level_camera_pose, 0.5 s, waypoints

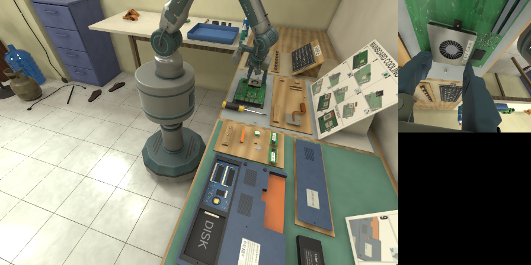R 283 493 905, 3 89 45, -93 -13 33, 64. Base. Camera 1360, 1 72 70, 100 -2 0
R571623476503589545407487533064 B500500500

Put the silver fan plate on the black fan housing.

R571623476503589545407486533079
